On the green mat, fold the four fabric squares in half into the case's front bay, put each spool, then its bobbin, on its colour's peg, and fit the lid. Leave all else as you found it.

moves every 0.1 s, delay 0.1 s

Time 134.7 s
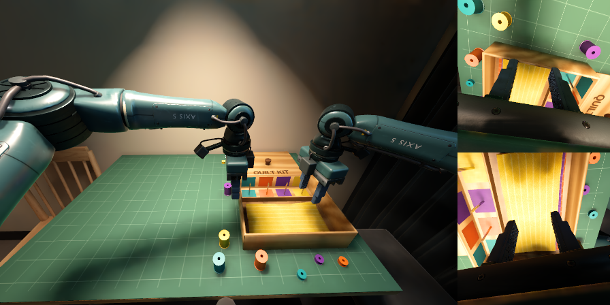C531 R556582328501600500524500403047e617536286 L504579330501600500496500600044e434516303 E499531

R471500485500489501500 L458496492
R470500485500488500500 L457496491
R468500485500488500500 L455496491
R468500485500488500500 L455496491
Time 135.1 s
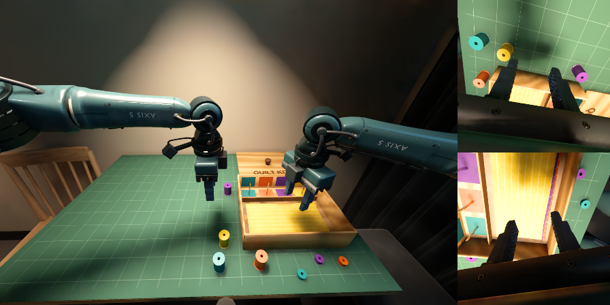C531 R544582322500600500540500408047e612536291 L487577326500600500496500600044e417515297 E499531

R468500484499487501500 L454497491500500500500
R468501483499487501500 L455498491
R467503483500487500500 L454498491
R467505484500488500500 L454498491
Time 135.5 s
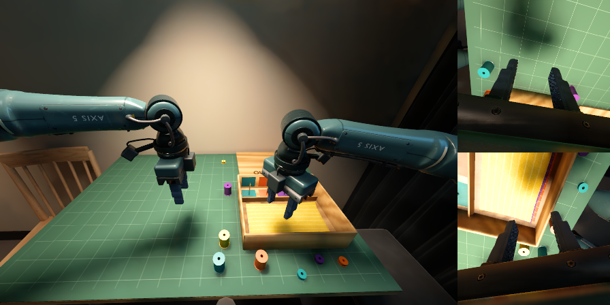C531 R531582315500600500556500417047e604535297 L468576322500600500496500600044e400516288 E499531

R468507485500488500500 L455499491
R469509485500488500500e474499514 L457500491e471507471
R470511485500488501500 L458500492
R472512485500489501500 L459500492
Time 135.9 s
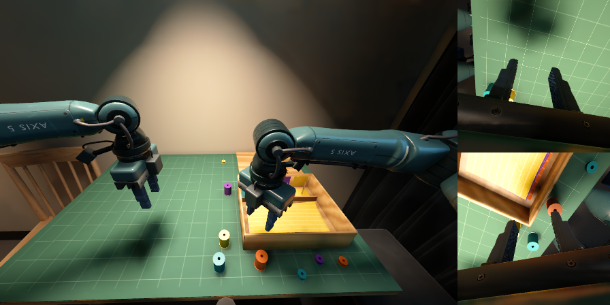C531 R517585308501600500571500430047e590535305 L447575318500600500496500600044e384521273 E499531

R473514486500489500500 L462501492
R474514487500490500500 L464500493
R476514488500491500500 L467500494
R478514489500492501500 L469500494
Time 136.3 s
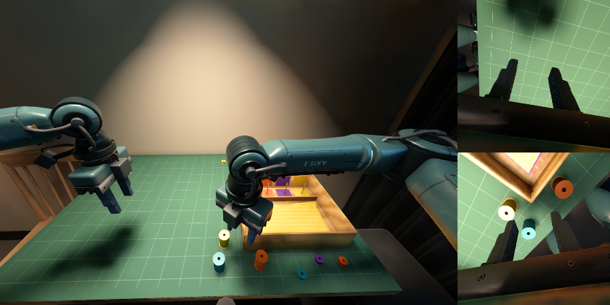C531 R507590302501600500580500440047e582537308 L433575315500600500496500600044e377525264 E499531

R481513490500492501500 L473500494
R483512492500493500500 L476500495
R486510493500494500500 L480500496
R489509494500496500500 L484500497
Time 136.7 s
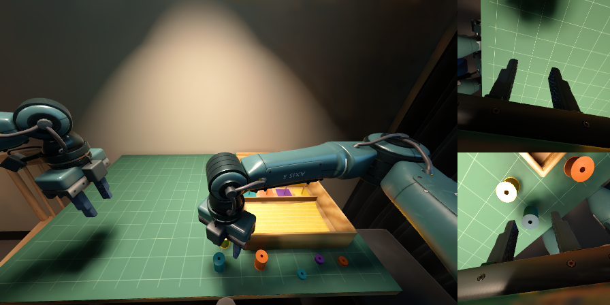C531 R499596298500600500586500449047e573540311 L421575312500600500496500600044e373529255 E499531

R493506496500497500500 L489500498
R495504498 L493500499
hold
R499501499
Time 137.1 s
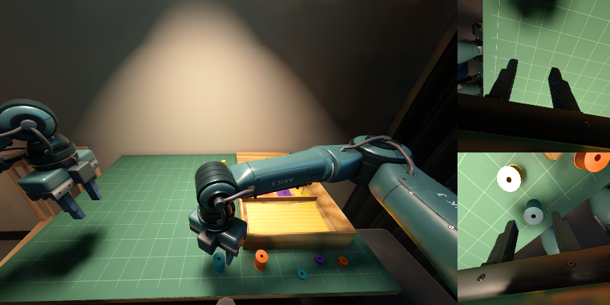C531 R495599296501600500588500453047e569541312 L416575311500600500496500600044e371532252 E499531

hold
hold
R500501500
R500503500
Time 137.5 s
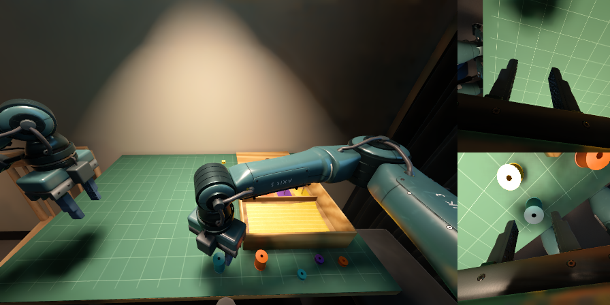C531 R495599296500600500588500453047e569541312 L416575311500600500496500600044e371531252 E499531

R500506500
R500509500
R500511500
R500511499500500500497
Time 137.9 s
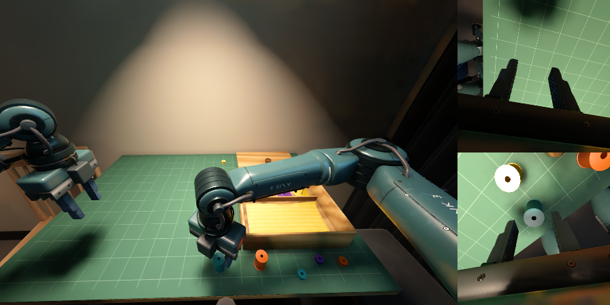C531 R495602296501600500588499453047e569543312 L416575311500600500496500600044e371531252 E499531

R500512499
R500512499
R500511500
R500509500
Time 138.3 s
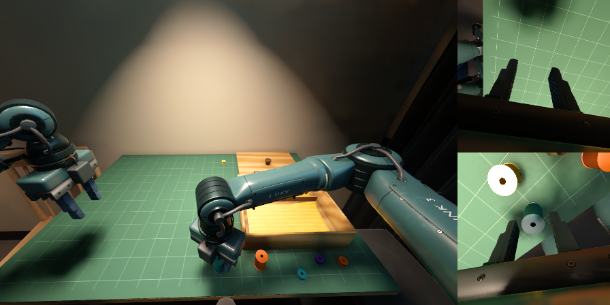C531 R495607296501600500588500453044e568546312 L416575311500600500496500600044e371531252 E499531

R500507499
R500505499
hold
hold
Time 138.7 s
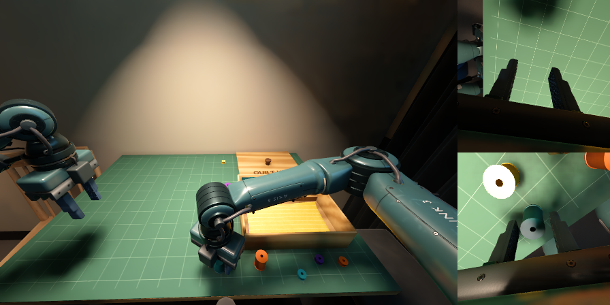C531 R495609296501600500588500453044e568547312 L416575311500600500496500600044e371531252 E499531

R500500500500500501496
hold
R501500501500500500500
R500500501500500499496
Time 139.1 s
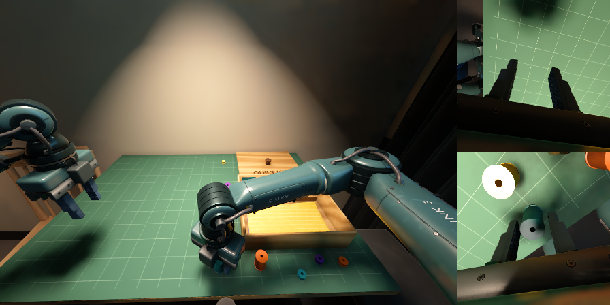C531 R495609296500600500588500453040e569547311 L416575311500600500496500600044e371531252 E499531

R500500500
R500500499500500500496
hold
R500500500500500500496
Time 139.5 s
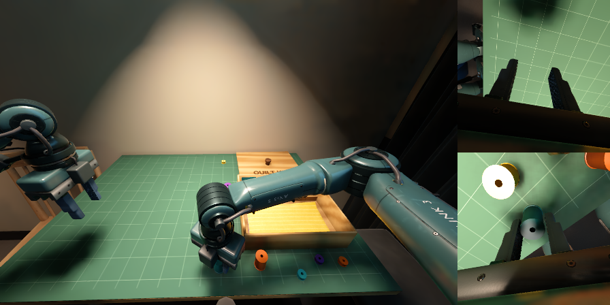C531 R495609296500600500588500453032e569547312 L416575311500600500496500600044e371531252 E499531

hold
R500500500500500500496
hold
R500500500500500500496
hold
R500500500500500500505
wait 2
R500498500
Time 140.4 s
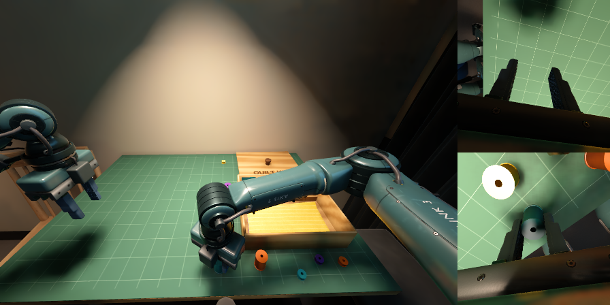C531 R495609296500600500588500453029e568547311 L416575311500600500496500600044e371531252 E499531

R500495500
R500490501
R500486501
R500483500
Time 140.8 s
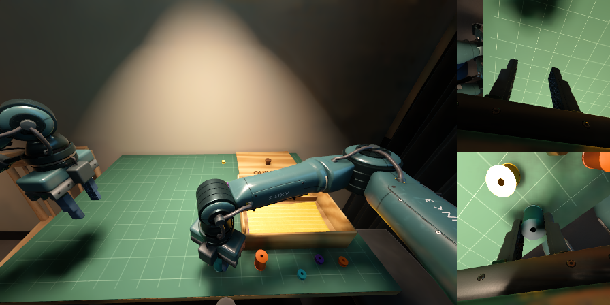C531 R495606296500600500588500453029e569546312 L416575311500600500496500600044e371531252 E499531

R500480500
R501478503
R502477506
R504477509
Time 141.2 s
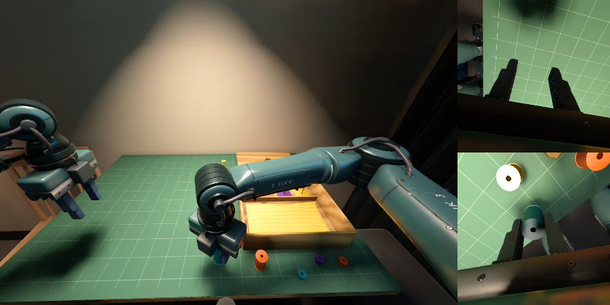C531 R496597297500600500588500453029e570541311 L416575311500600500496500600044e371531252 E499531

R506478512
R507479516
R508481519
R509484521
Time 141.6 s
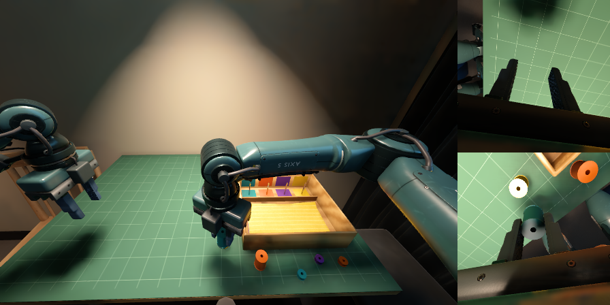C531 R498588303500600500588500453029e573536311 L416575311500600500496500600044e371531252 E499531

R510488523
R511493525
R511497527
R512499528
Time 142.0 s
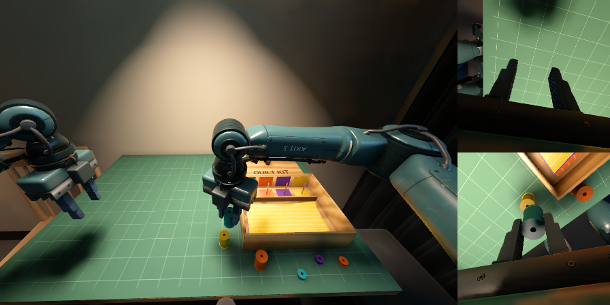C531 R502584313500600500588500453029e577535310 L416575311500600500496500600044e371531252 E499531

R513500529
R513500529
R513501530
R513501530
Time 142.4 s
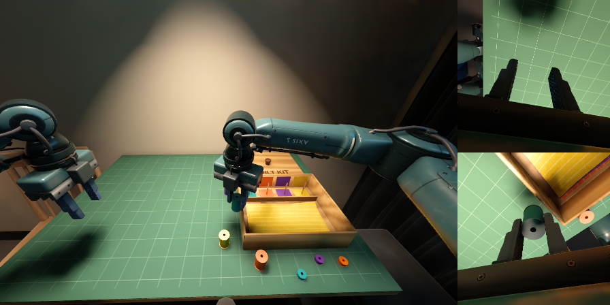C531 R507584325500600500588500453029e581536309 L416575311500600500496500600044e371531252 E499531

R513501531
R512500530
R512500528
R512500527
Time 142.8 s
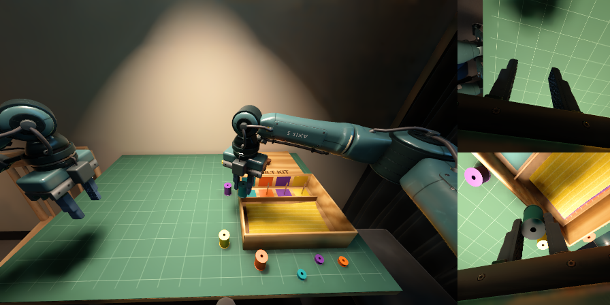C531 R512584338500600500588500453029e581537309 L416575311500600500496500600044e371531252 E499531

R512501527
R511502525
R510504523
R509505520
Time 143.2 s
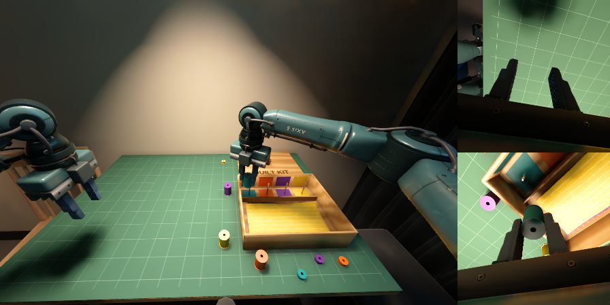C531 R517585348500600500588500453029e580538309 L416575311500600500496500600044e371531252 E499531

R507506518
R506507516
R505507513
R504507509
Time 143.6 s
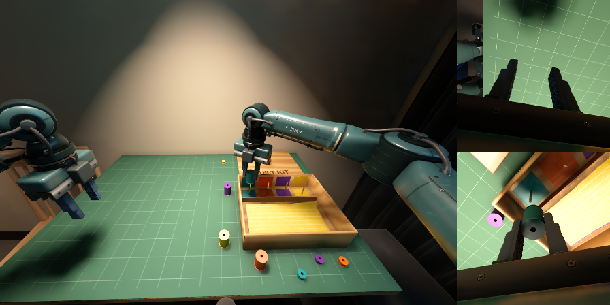C531 R519588355500600500588500453029e579539309 L416575311500600500496500600044e371531252 E499531

R503506506
R501504503
R500503501
hold
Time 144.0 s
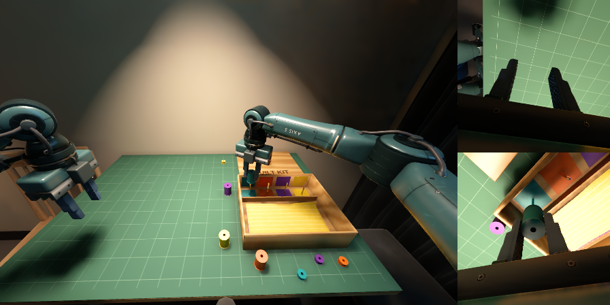C531 R520589357500600500588500453029e579540310 L416575311500600500496500600044e371531252 E499531

hold
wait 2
R500501500
R500503500
R499504500
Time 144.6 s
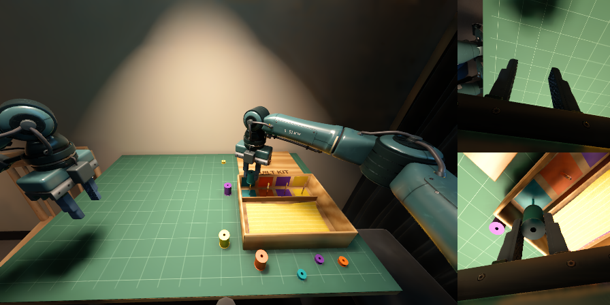C531 R520590357500600500588500453029e579540310 L416575311500600500496500600044e371531252 E499531

R499505500
R500505500
R500506500
R500506500
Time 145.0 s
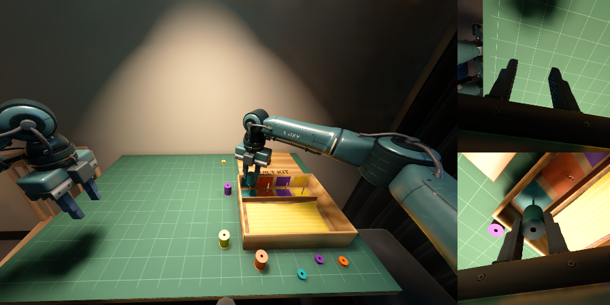C531 R520592357500600500588500453029e579541310 L416575311500600500496500600044e371531252 E499531

R500506499
R500506500
R500505500
R500504500
